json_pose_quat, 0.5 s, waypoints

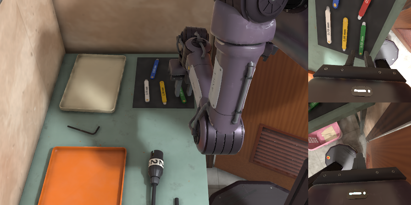R 345 -85 62, 20 19 -96, 70 -71 0, 0. L 362 163 36, 4 12 -99, -29 -95 -12, 28. Base. Camera -348 613 895, 61 -30 -73, -46 -89 -3
{"right": {"position": [0.345, -0.085, 0.062], "rotation": [0.052, -0.917, -0.374, -0.129], "gripper": 0.000}, "left": {"position": [0.362, 0.163, 0.036], "rotation": [0.060, -0.987, 0.147, -0.009], "gripper": 0.028}, "base": [0.000, 0.000, 0.000]}

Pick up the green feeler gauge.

{"left": {"position": [0.362, 0.163, 0.013], "rotation": [0.060, -0.987, 0.147, -0.010]}, "base": [0.000, 0.000, -0.001]}
